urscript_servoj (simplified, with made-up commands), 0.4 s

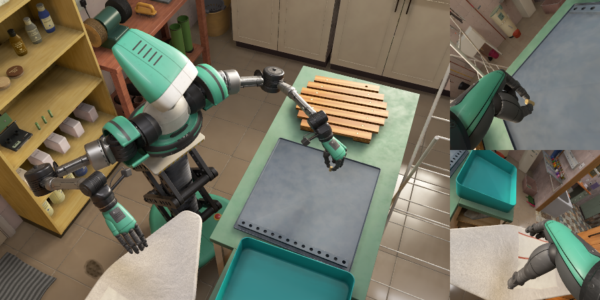R joints 106 110 -67 130 -85 82 -158, 346 -400 270, 0 0 -100, 100 0 0, 96, tips 15 -12 123, 21 106 124, 4 106 125, -12 107 122, -28 104 102. L joints 54 67 -43 96 60 -65 28, 573 380 87, 0 0 -100, -100 -7 0, 1, tips 15 -35 124, 16 -58 126, 6 -44 71, -10 -41 62, -21 -39 57. Torso joints 262. Base. Camera 1059 -573 1449, -49 41 -77, 69 72 -6
right: servoj([1.8524, 1.9169, -1.1697, 2.2671, -1.4790, 1.4389, -2.7647])
right: rq_move(0)
right: set_thumb([0.015, -0.012, 0.123])
right: set_index([0.021, 0.106, 0.124])
right: set_middle([0.004, 0.106, 0.125])
right: set_ring([-0.012, 0.107, 0.122])
right: set_little([-0.028, 0.104, 0.102])
left: servoj([0.9473, 1.1721, -0.7531, 1.6735, 1.0387, -1.1328, 0.4808])
left: rq_move(251)
left: set_thumb([0.015, -0.035, 0.124])
left: set_index([0.016, -0.058, 0.126])
left: set_middle([0.006, -0.044, 0.071])
left: set_ring([-0.010, -0.041, 0.062])
left: set_little([-0.021, -0.039, 0.057])
set_torso([0.262])
set_base([0.000, 0.000, 0.0000])

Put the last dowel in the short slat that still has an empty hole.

right: servoj([1.8538, 1.9170, -1.1664, 2.2719, -1.4790, 1.4423, -2.7608])
right: set_ring([-0.013, 0.107, 0.122])
left: servoj([0.9440, 1.1774, -0.7513, 1.6751, 1.0436, -1.1282, 0.4796])
left: rq_move(255)
left: set_thumb([0.015, -0.038, 0.123])
left: set_index([0.017, -0.055, 0.125])
left: set_little([-0.021, -0.039, 0.056])
set_base([-0.009, 0.078, 0.0843])
